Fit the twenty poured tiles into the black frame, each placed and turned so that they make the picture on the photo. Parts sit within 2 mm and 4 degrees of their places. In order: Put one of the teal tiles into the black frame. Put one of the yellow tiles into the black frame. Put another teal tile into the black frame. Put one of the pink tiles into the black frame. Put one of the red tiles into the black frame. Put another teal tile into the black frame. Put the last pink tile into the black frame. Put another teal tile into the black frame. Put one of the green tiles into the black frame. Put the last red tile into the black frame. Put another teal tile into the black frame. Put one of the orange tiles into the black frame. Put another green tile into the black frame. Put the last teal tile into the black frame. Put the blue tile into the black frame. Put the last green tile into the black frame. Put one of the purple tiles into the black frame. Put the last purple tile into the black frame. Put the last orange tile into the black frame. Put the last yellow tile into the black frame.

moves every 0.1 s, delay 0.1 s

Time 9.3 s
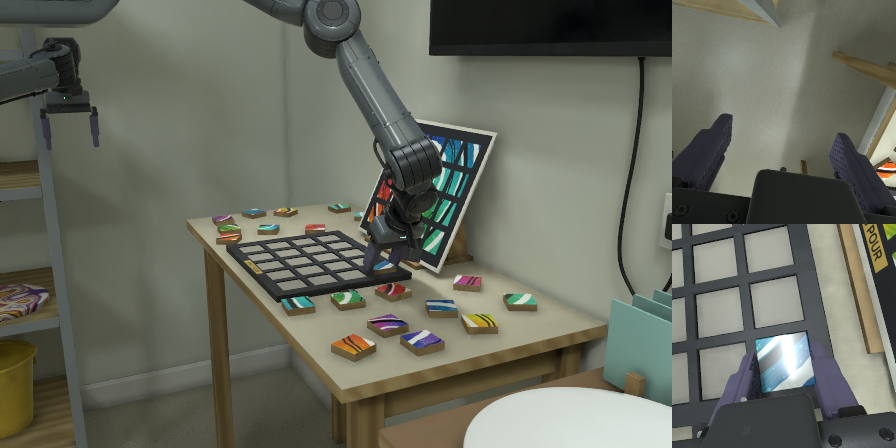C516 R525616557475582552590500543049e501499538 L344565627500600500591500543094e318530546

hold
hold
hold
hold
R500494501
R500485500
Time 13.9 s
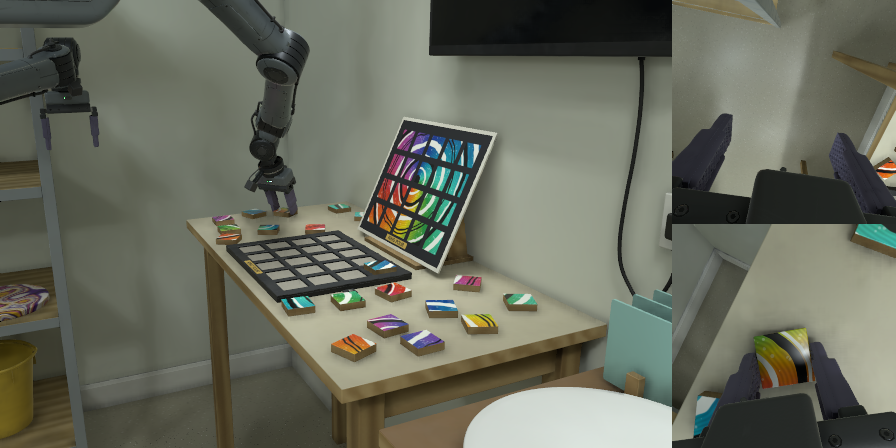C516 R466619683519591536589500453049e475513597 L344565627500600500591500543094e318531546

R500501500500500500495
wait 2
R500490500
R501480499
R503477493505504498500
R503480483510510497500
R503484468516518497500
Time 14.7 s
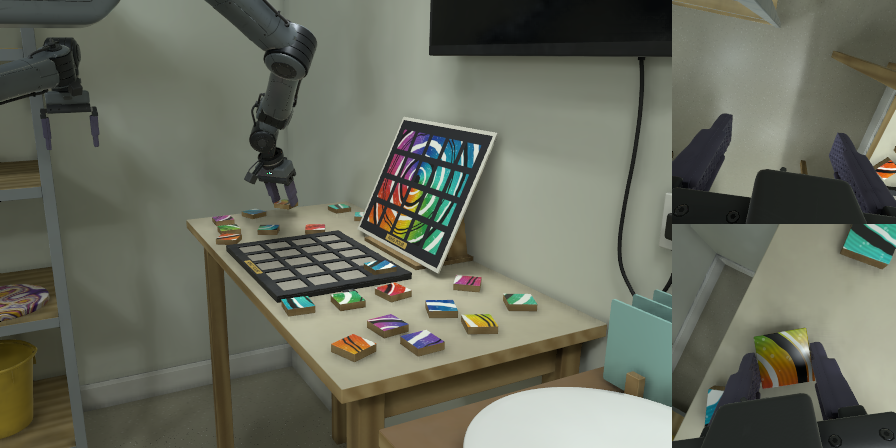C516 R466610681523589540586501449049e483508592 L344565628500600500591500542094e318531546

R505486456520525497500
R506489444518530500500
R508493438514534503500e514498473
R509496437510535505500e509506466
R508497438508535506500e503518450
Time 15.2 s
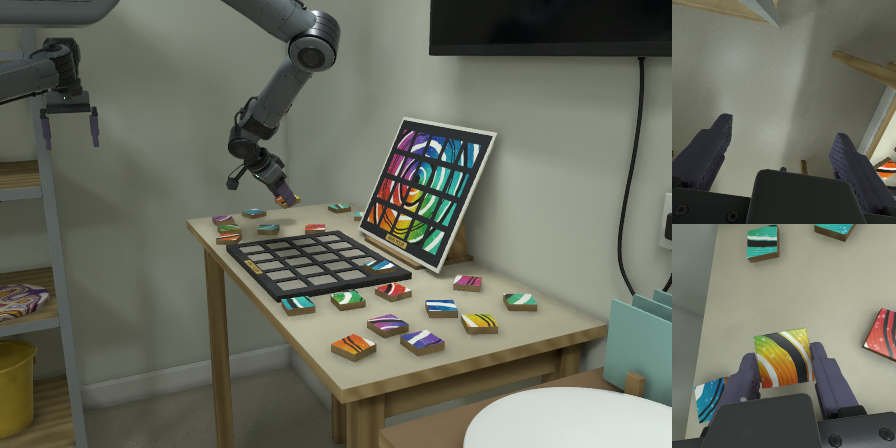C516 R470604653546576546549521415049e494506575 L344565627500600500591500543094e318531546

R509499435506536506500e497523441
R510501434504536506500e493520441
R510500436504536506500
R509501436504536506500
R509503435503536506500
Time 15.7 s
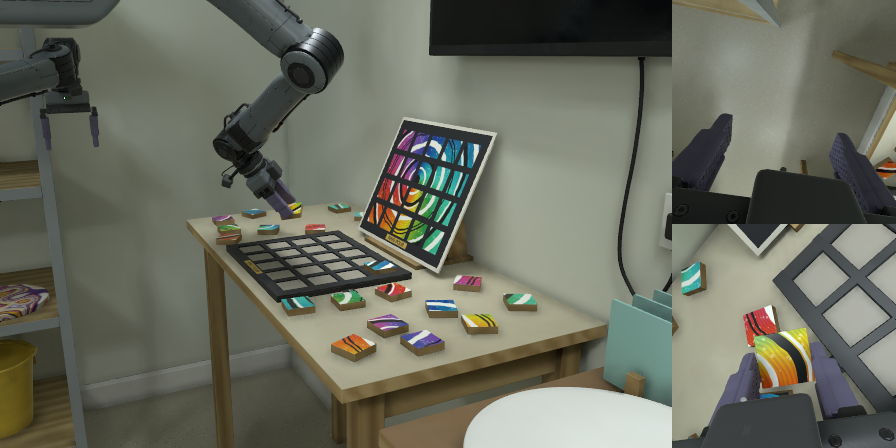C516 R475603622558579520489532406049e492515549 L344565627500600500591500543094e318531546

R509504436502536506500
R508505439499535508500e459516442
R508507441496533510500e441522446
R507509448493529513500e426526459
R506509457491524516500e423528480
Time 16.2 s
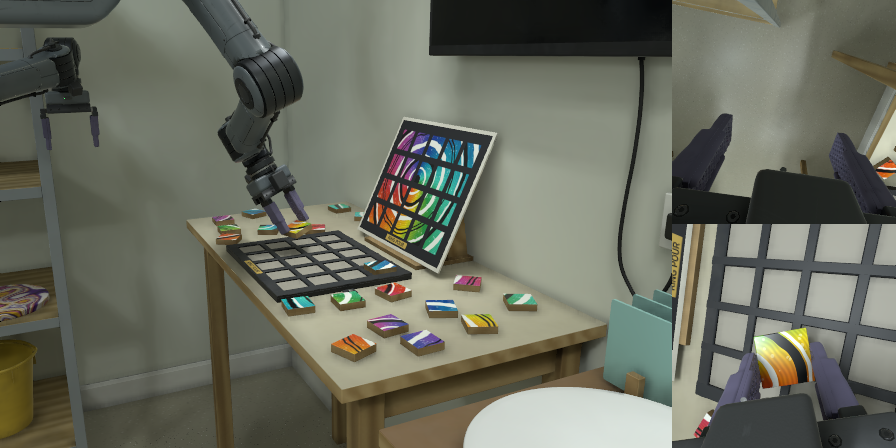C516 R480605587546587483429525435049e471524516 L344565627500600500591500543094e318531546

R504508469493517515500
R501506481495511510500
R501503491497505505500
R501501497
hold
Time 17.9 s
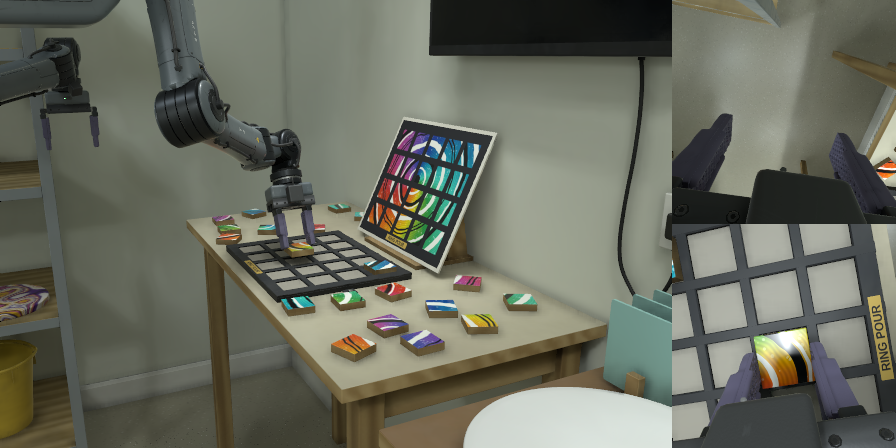C516 R482612572517591463409500458049e443535513 L344565627500600500591500543094e318531546

R500509500
R500506500
R500503500
hold
hold
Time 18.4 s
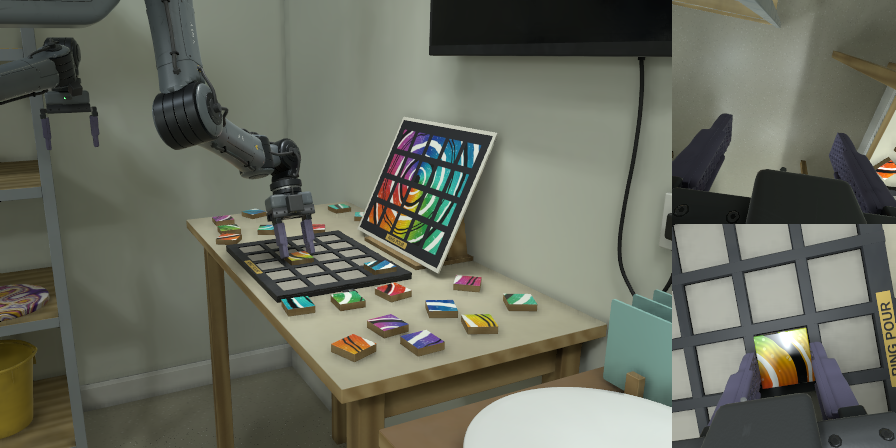C516 R482616572517591463409500458049e442536515 L344565627500600500591500543094e318531546

R500501500500500500510
R500501500500500500505
hold
hold
R500494501
R500485501
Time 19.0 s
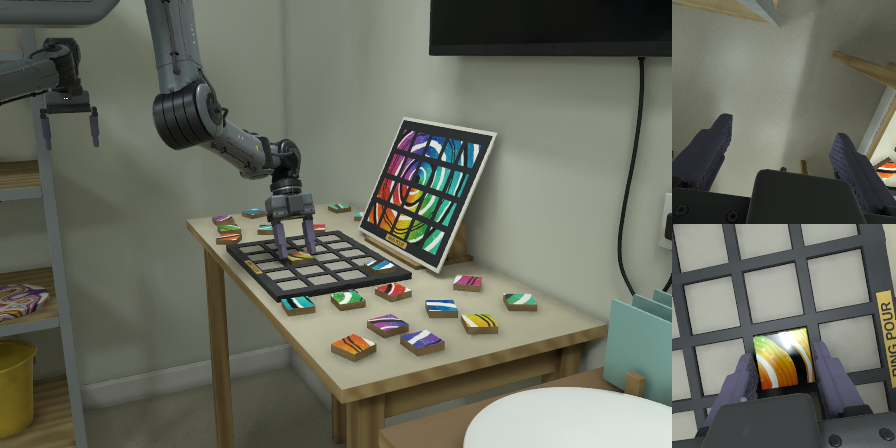C516 R482616572517591463409500458054e442536515 L344565627500600500591500543094e318531546

R499482505
R496486513501499501500
R491491526503497502508
R487495539504496502500
R484497549505495502500
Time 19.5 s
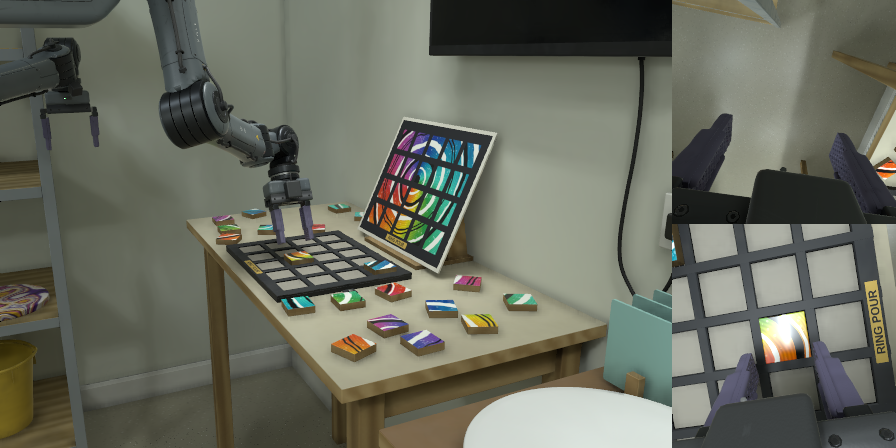C516 R479609581517593466411500455054e445537518 L344565627500600500591500543094e318531546

R482497556506495503500
R480498559506495503500
R480499560506494503500
R480499560506494504500
R480500560506494504500
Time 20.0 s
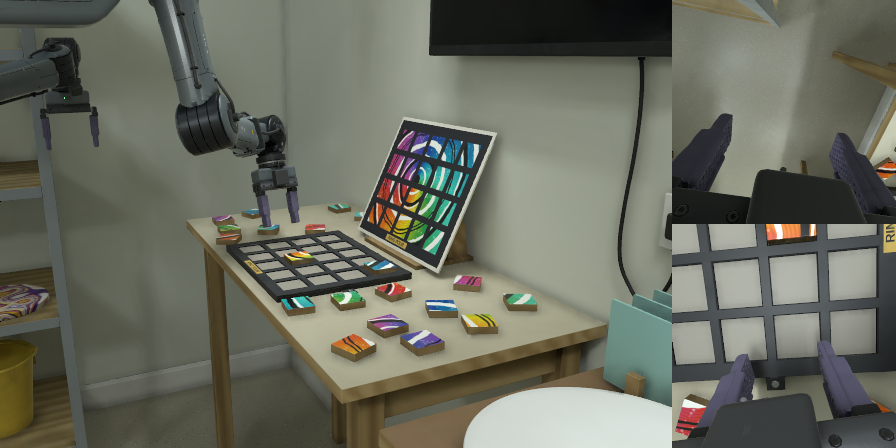C516 R468608613514597478416500446062e444543540 L344565627500600500591500543094e318531546

R480500560506494504500
R480501560505494504500
R480502560505494504500
R480502560506494504500
R480502560506494504500
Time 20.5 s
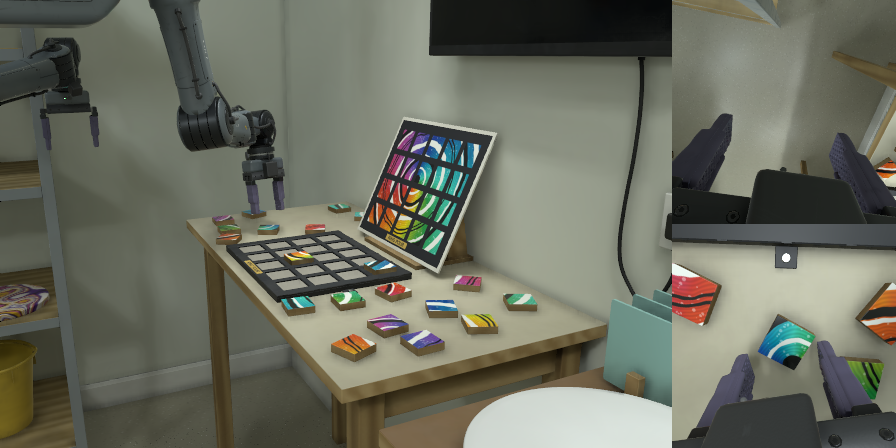C516 R457608643509599488422499438062e438544562 L344565627500600500591500543094e318531546

R480503560506494504500
R481503556506495504500e488485545
R484503548505496504500e492484539
R489502536504496503500
R492501524
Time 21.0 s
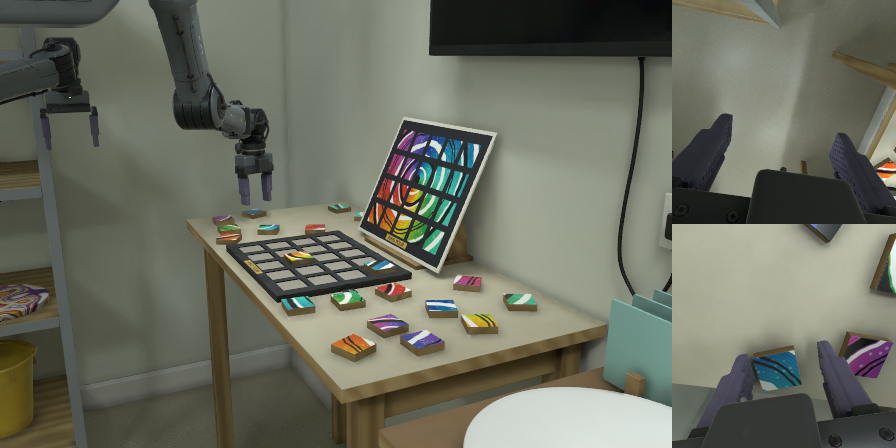C516 R446610674502600498429500430062e430536588 L344565627500600500591500543094e318531546

R495502512501499501500
R499501504
hold
hold
hold
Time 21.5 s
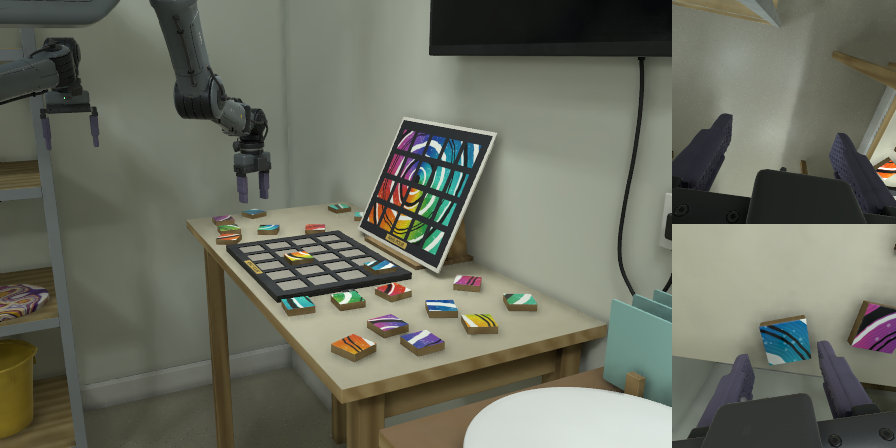C516 R444610681500600500430500428062e429533595 L344565627500600500591500543094e318531546

hold
hold
R500500499
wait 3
R499511500
R498521499
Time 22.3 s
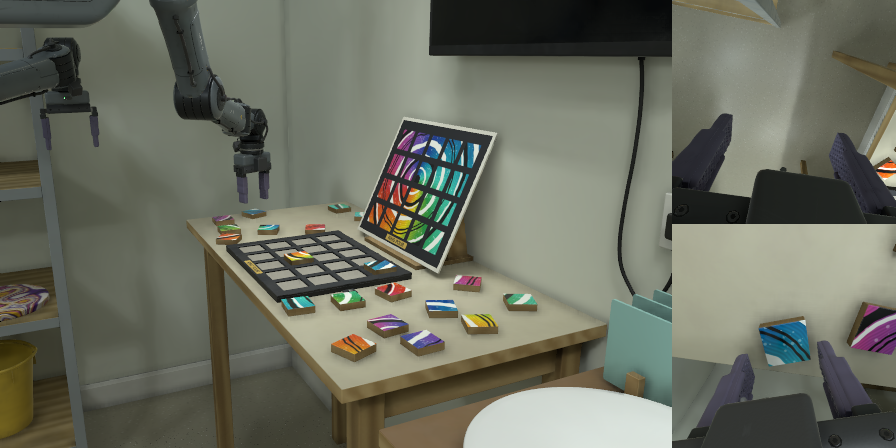C516 R444610681500600500430500428062e429533594 L344565627500600500591500543094e318531546

R499521499
R500516500501500500482
R500509501
R500504500
hold
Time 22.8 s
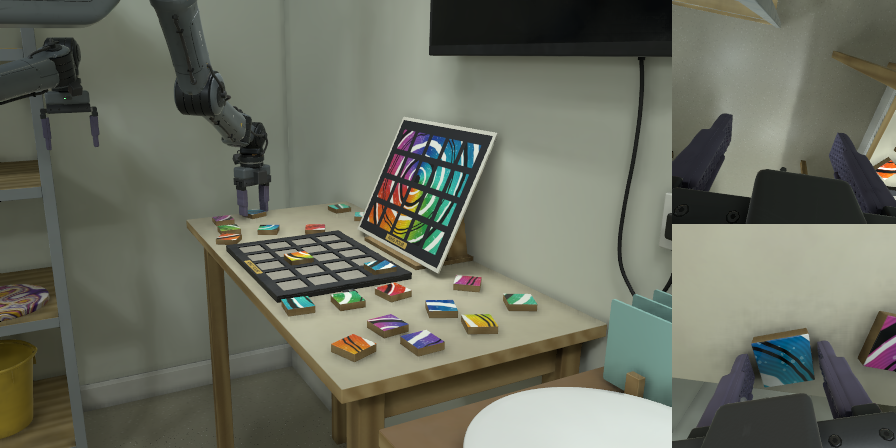C516 R444620680500600500430500428062e429531598 L344565627500600500591500543094e318531546

hold
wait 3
R500501500500500500494
hold
hold
R499490500
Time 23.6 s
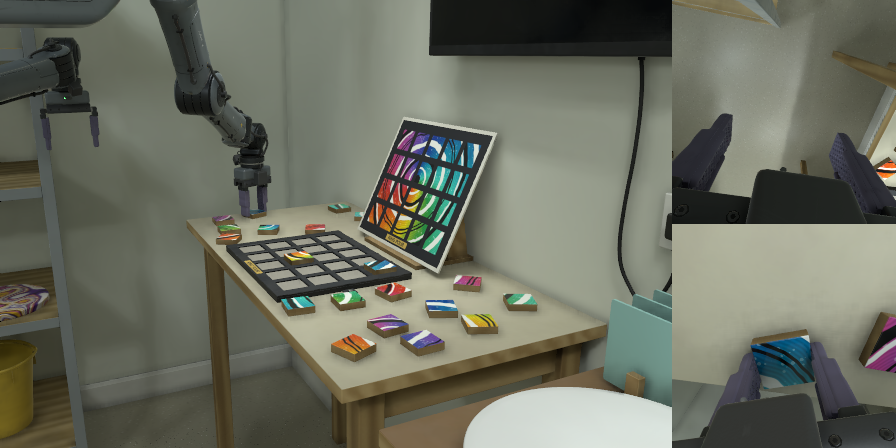C516 R444620680500600500430500428049e429531598 L344565627500600500591500543094e318531546

R500481498
R505480492499498500500
R511483485499495500500
R518488474500492500500
R523493463500489500500
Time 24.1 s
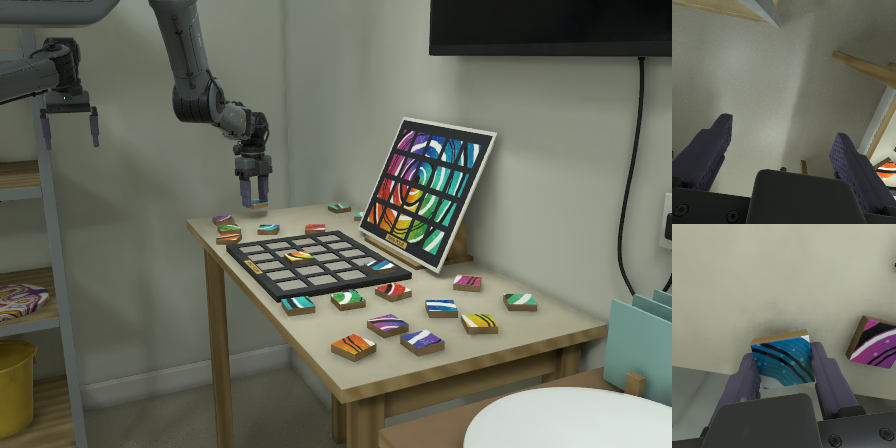C516 R446612677500600500433500426049e430535591 L344565627500600500591500543094e318531546

R529497456500487500500
R532498453499485500500
R533498451499485500500
R532499451500485500500
R532499451500485500500
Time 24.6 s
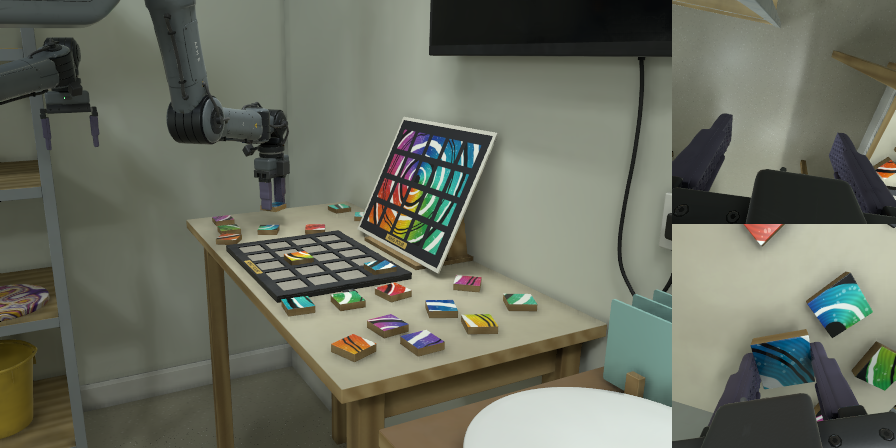C516 R462609653500600500454500411049e432543568 L344565627500600500591500543094e318531546

R532499451499485500500
R532500451499485500500
R532500451500484500500
R532500452500484500500
R532501452499485499500
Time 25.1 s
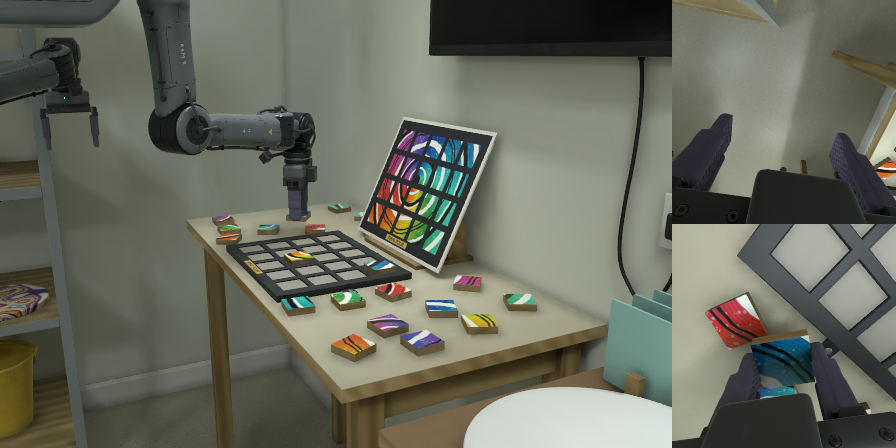C516 R480608626500600501483501401049e427545553 L344565627500600500591500543094e318531546

R532501452499485499500
R532501451500485500500
R532502452500485500500
R532502452499485500500e509500501
R532502451499485500500e514500501
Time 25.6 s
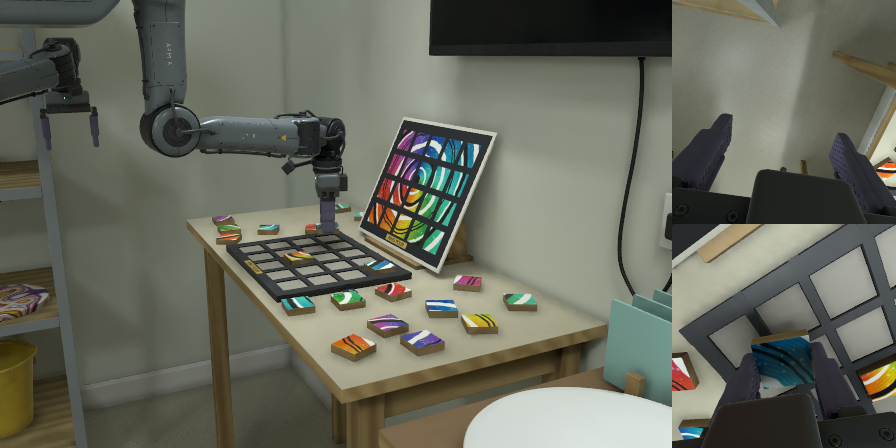C516 R499609599500600501513501401049e424545550 L344565627500600500591500543094e318531546

R532502452500485500500
R527502459500487500500
R523501466500489500500
R517501475500493500500
R510501485499496499500
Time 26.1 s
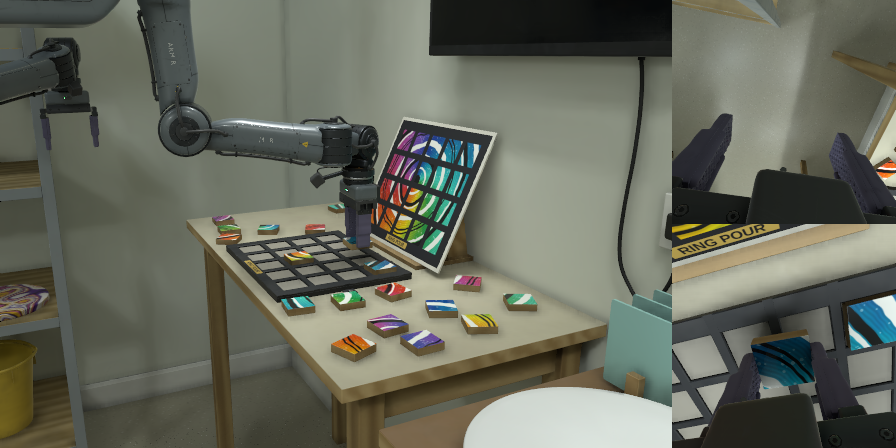C516 R515610575500600501538501408049e433545550 L344565627500600500591500543094e318531546

R504500494499498499500
R501500498
hold
hold
R500506500
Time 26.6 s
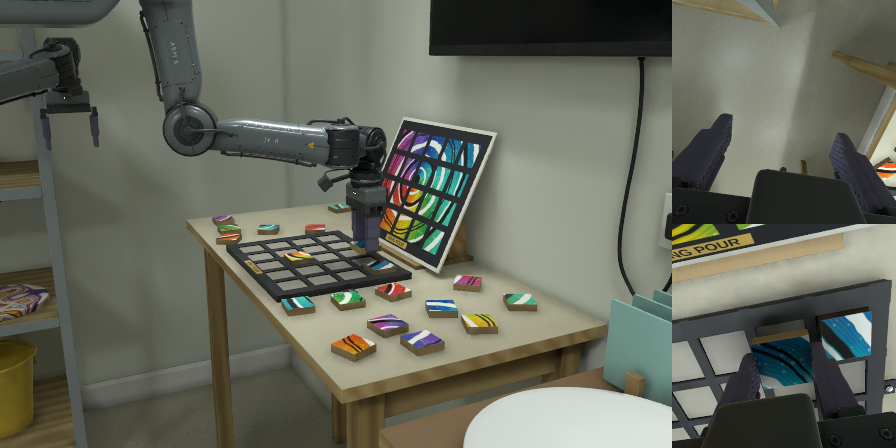C516 R518611571500600500542500409049e435545549 L344565627500600500591500543094e318531546

R500512500
R500514499
R500512500
R499509500
R499506500
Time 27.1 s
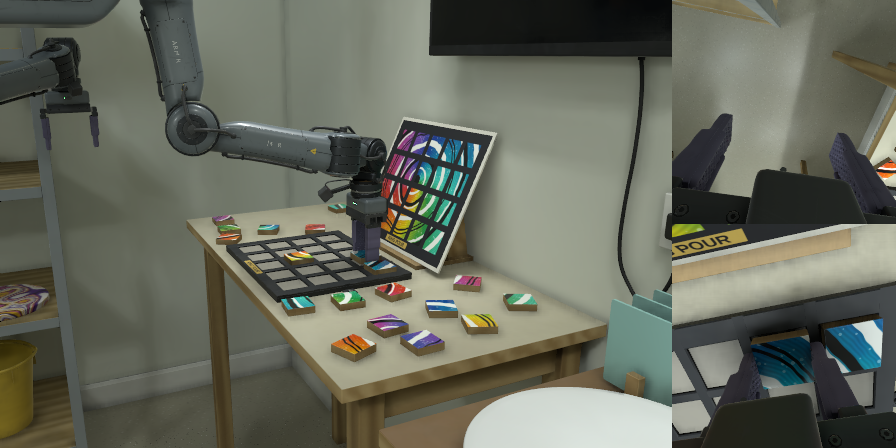C516 R518617571500600500542500409049e436544546 L344565627500600500591500543094e318531546

R500503500
hold
hold
hold
R500500500500500500500
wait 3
R500500500500500500510
R500500500500500500505
hold
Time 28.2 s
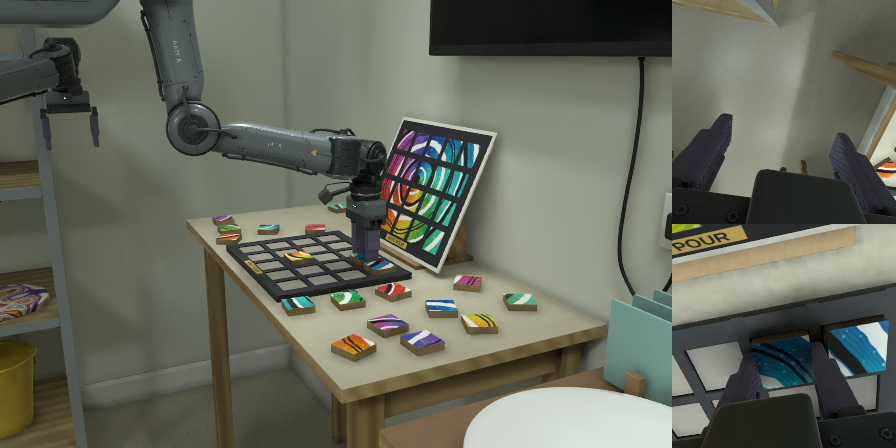C516 R518617571500600500542500409049e437544545 L344565627500600500591500543094e318531546

hold
hold
hold
R500496500
R501488500
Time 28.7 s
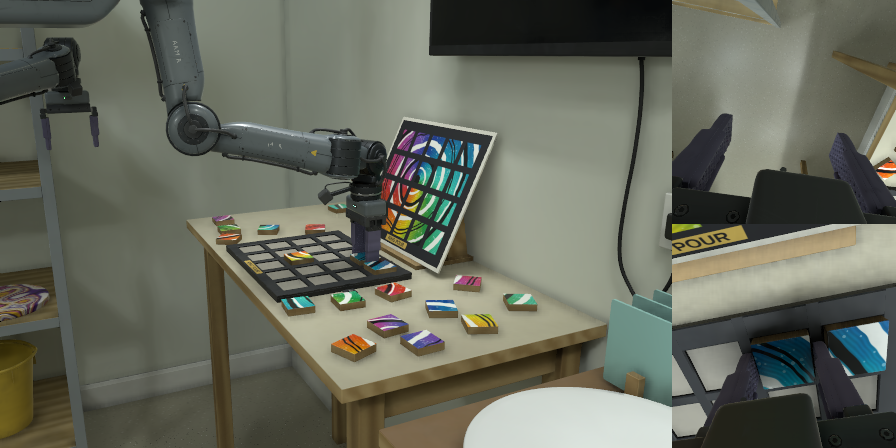C516 R518617571500600500542500409054e437544545 L344565627500600500591500543094e318531546

R498483503500498500500
R491485510500495500500
R482491518500492500508
R473495528500487500500
R465496535500483500500
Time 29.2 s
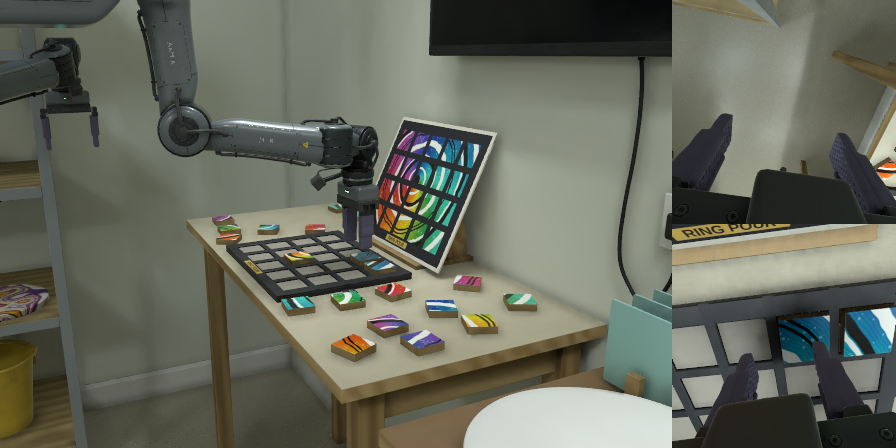C516 R512610577500600500551500414054e432545549 L344565627500600500591500543094e318531546

R459497541500480500500
R456498545500479500500
R456498546500478501500
R456499545500478501500
R456499545500478500500
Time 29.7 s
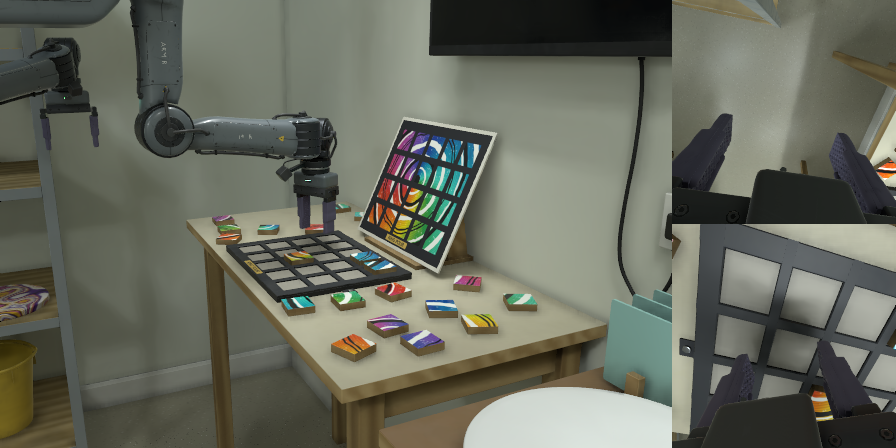C516 R488609600500600500580500440062e422545547 L344565627500600500591500543094e318531546

R455500545501479500500
R455500546501479501500
R456500546500478501500
R456500546500478500500
R456501546500478500500
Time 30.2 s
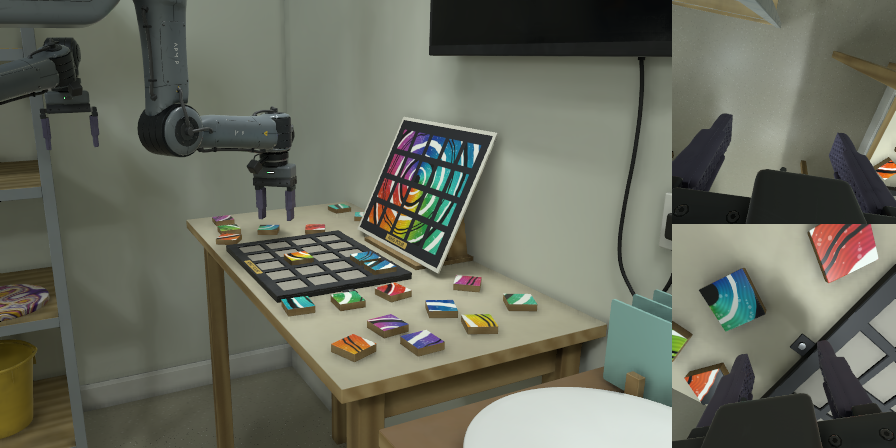C516 R463609625500600500598499478062e425545548 L344565627500600500591500543094e318531546

R456502545500478501500
R456502546501479501500e514497534
R455502546501479501500
R458502544500479501500
R463502538500482500500
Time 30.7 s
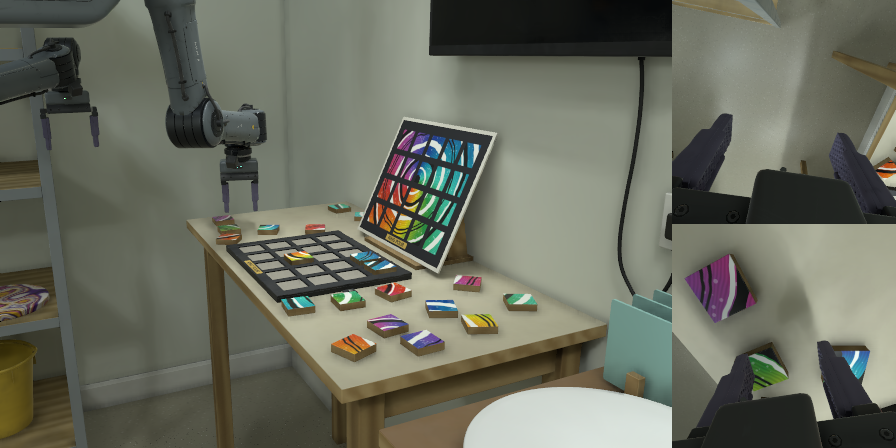C516 R435610653500600499597500524062e434543569 L344565627500600500591500542094e318531546

R471501530501486500500
R481501520501490501500
R489501511500494501500
R495501504
R498500501
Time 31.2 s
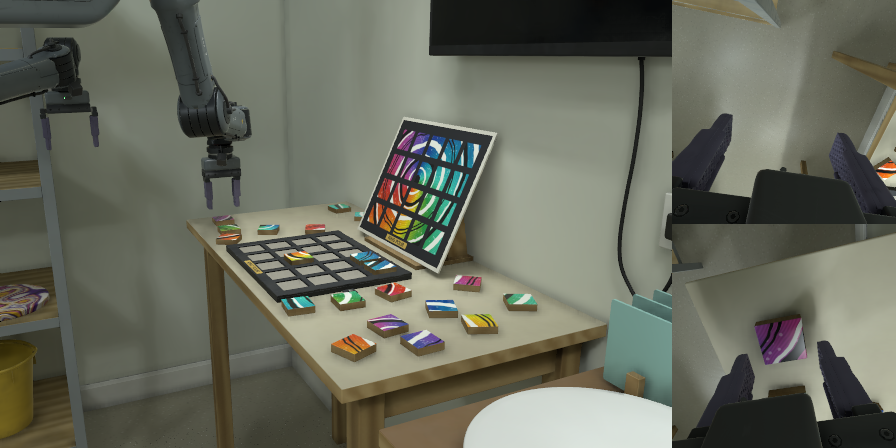C516 R426610662500600500592500540062e435540579 L344565627500600500591500543094e318531546

hold
hold
R500511500
R500521500
R501520499
R501515500501500500482
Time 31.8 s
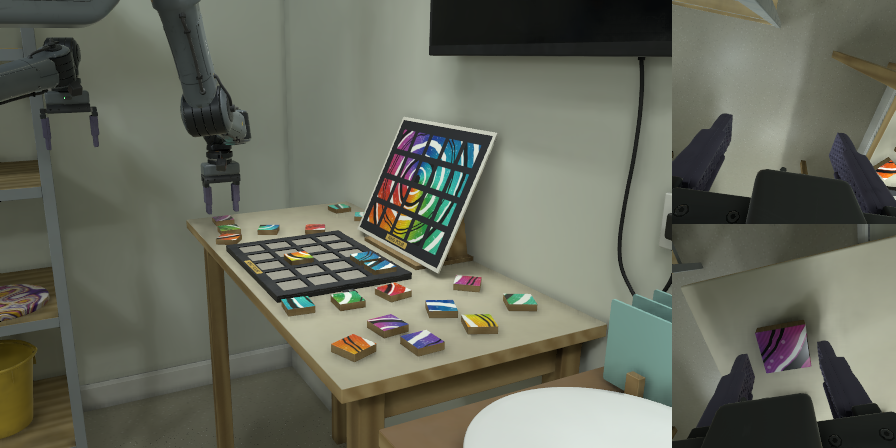C516 R425615662500600499592500540062e437539580 L344565627500600500591500543094e318531546

R500510500
R500505500
hold
hold
hold
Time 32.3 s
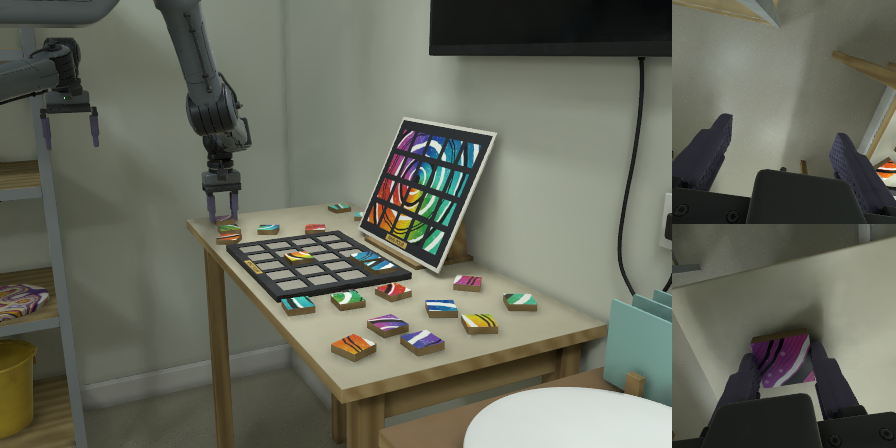C516 R426620662500600500592500540049e439539581 L344565627500600500591500543094e318531546

R500500500500500500494
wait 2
R500490500
R501480499500499500500
R508478495504495500500
R517480489508490499500
R529485479510482497500
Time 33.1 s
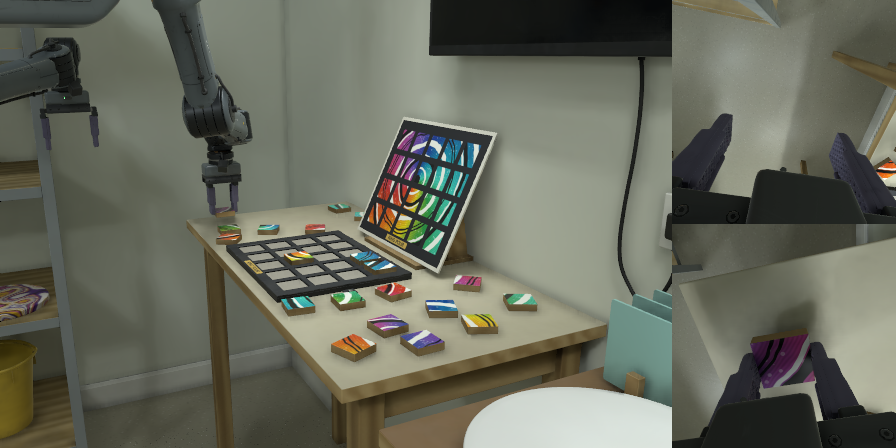C516 R427613662500600503590499543049e438540577 L344565628500600500591500543094e318531546

R539488473510476495500
R547492468506471493500
R551495466502468492500
R552497465499467491500
R553499464497467491500
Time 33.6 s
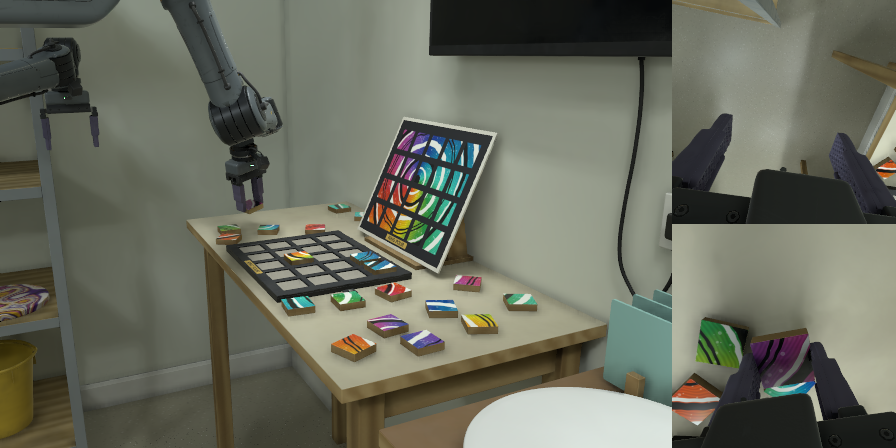C516 R449607647504598518559483579049e458539556 L344565627500600500591500542094e318531546

R553501464496467491500
R553501465495468492500
R552503465493468494500
R551505465492468496500
R546506469491471500500
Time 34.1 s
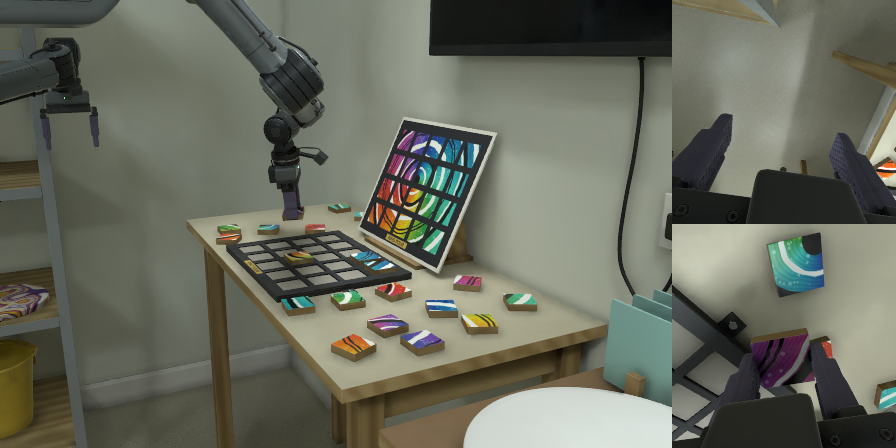C516 R482608625509599513491488599049e489517543 L344565627500600500591500543094e318531546

R537506475490476504500
R526505483491484505500
R516504489494490504500
R507502494497495503500
hold
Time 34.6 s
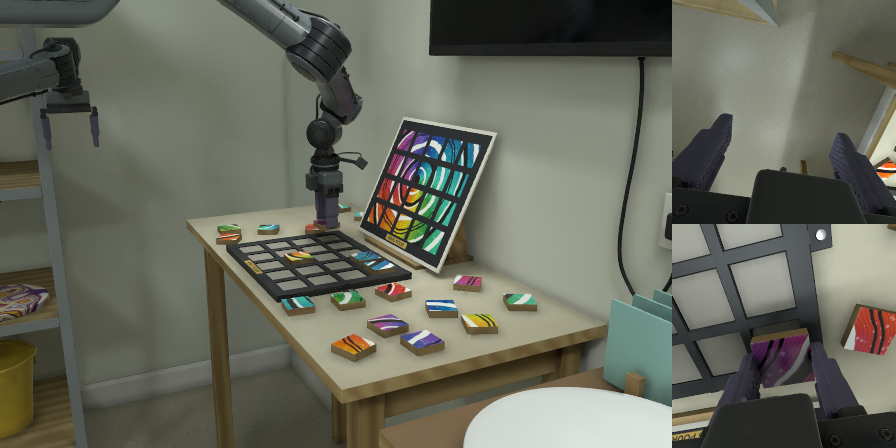C516 R497610615500600501458500591049e496509547 L344565627500600500591500543094e318531546

hold
hold
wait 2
R499501500
hold
hold
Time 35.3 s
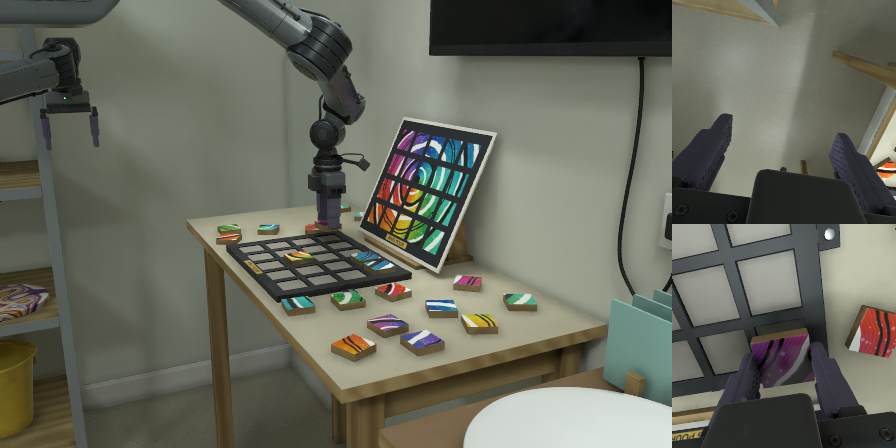C516 R497611615500600500458500591049e496509548 L344565627500600500591500543094e318531546

hold
R501506500
R501512500
R500513500
R500512500
R500509500
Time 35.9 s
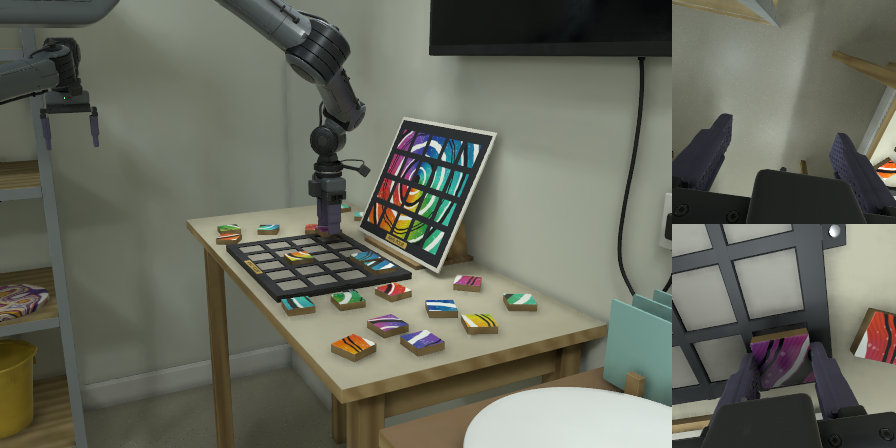C516 R498615615500600500458500591049e495511549 L344565627500600500591500543094e318531546

R500506500
R500504500
hold
hold
R500500500
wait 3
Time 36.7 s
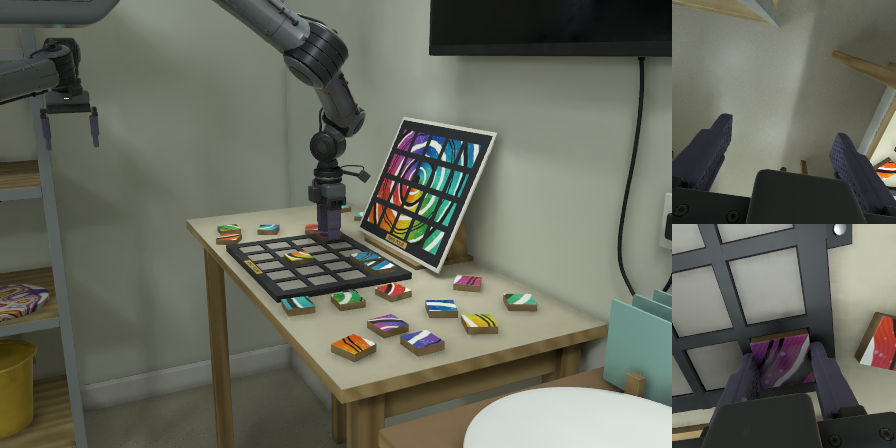C516 R498617615500600500458500591049e494512549 L344565627500600500591500543094e318531546

R500500500500500500510
R500500500500500500505
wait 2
R500497500
R500488500
R499482503500501498500
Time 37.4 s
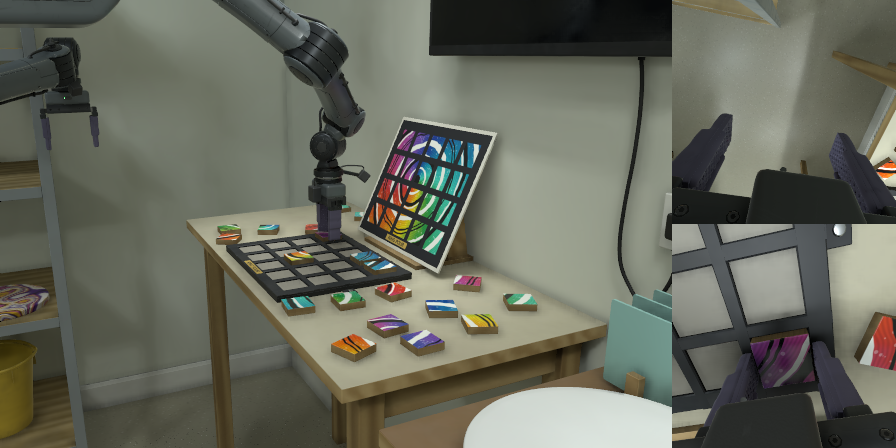C516 R497617615500600500458500591054e494512549 L344565627500600500591500543094e318531546

R495483510502505495500
R489488520503510491508
R483492529504516486500
R479494537505519482500e481523524
R478498538504519481500e473528533
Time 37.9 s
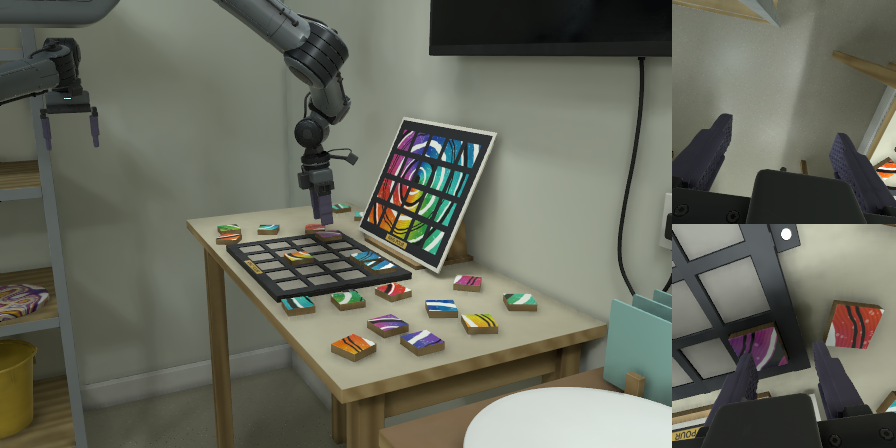C516 R493609623514599504472500596054e493513551 L344565627500600500591500543094e318531546

R481500533502516483500
R487501523501511488500
R493501513500507493500
hold
hold
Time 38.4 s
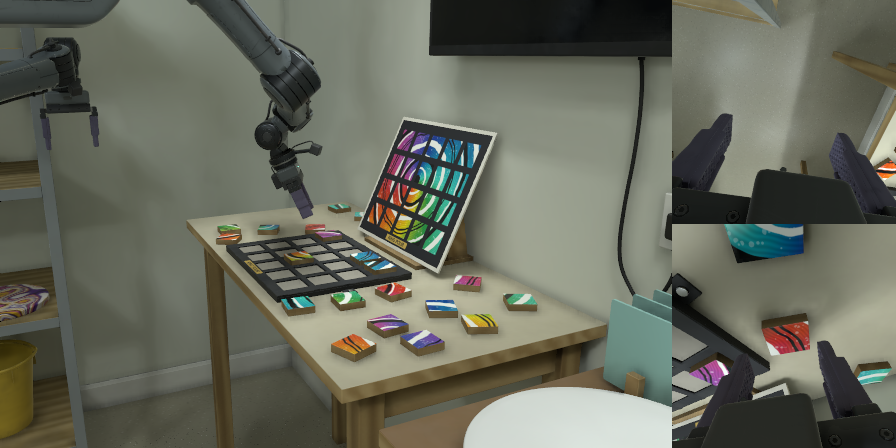C516 R484609638540592500499500600062e480524566 L344565627500600500591500543094e318531546

hold
hold
R505511502
R510521503
R511521502
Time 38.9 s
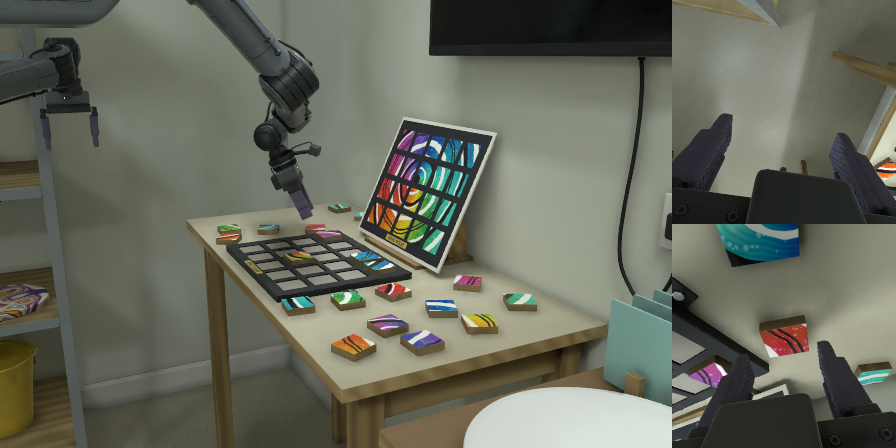C516 R485611638540591500499500600062e480524567 L344565627500600500591500543094e318531546

R508516500501500500482
R504510500
R501504500
hold
hold
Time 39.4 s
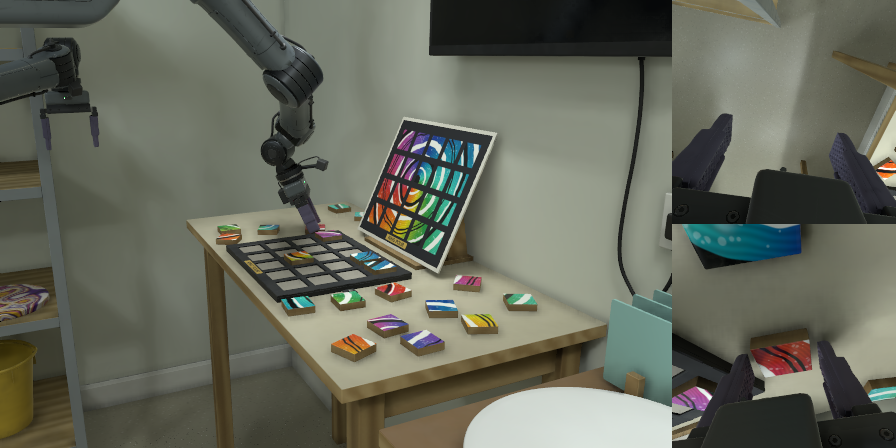C516 R489619639541591501499500600062e482522569 L344565627500600500591500543094e318531546

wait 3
R500500500500500500495
hold
hold
R500490500
R500480499
R498476494499498500500
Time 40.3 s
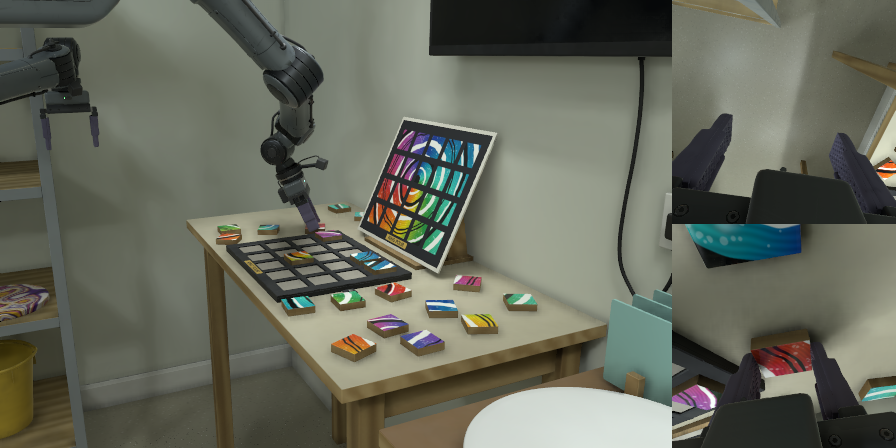C516 R488617639541591501499499600049e482522568 L344565627500600500591500543094e318531546

R493476487499496500500
R488477478500493500500
R484478471500491500500
R481478465499489499500e504499465
R478479461499488500500e504497463
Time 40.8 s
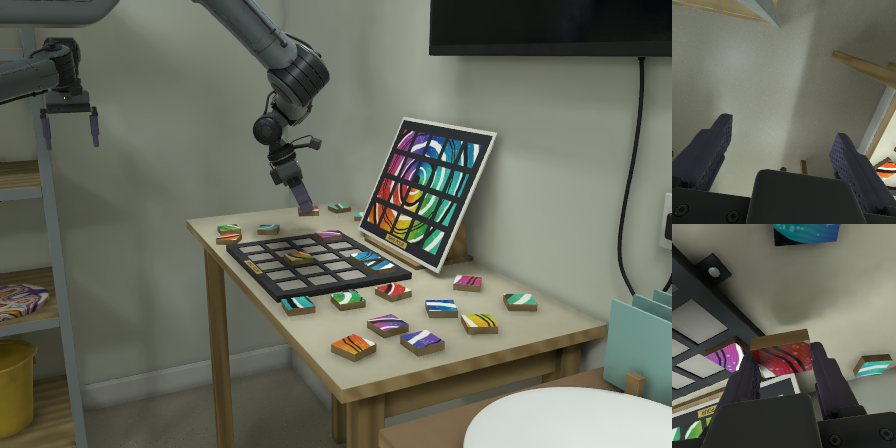C516 R484603630540591505489499599049e485521557 L344565627500600500591500543094e318531546

R477482459499487500500e509491463
R478483459499487500500e513485465
R480486463500488500500e514478471
R483490469500490500500e517475479
R487494478499493500500e516479489
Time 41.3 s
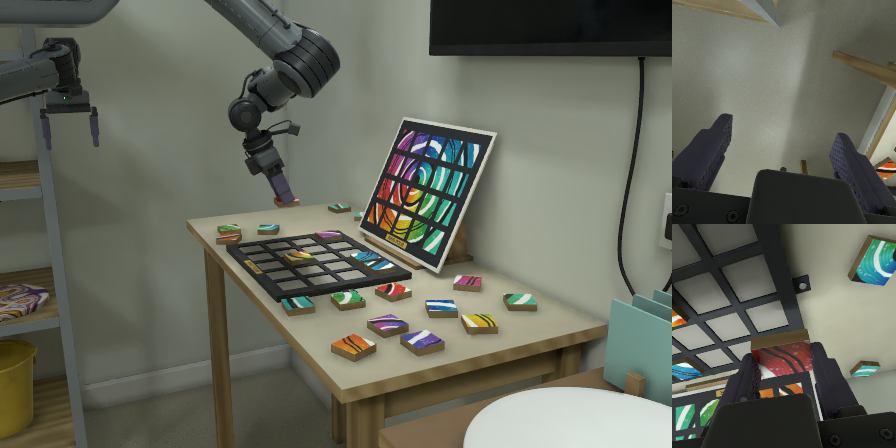C516 R472593608538591515465500594049e491514538 L344565627500600500591500543094e318531546

R492496486500495501500e510482496
R496498494e505490498
R499500498500499500500e501498499
Re499499501
hold
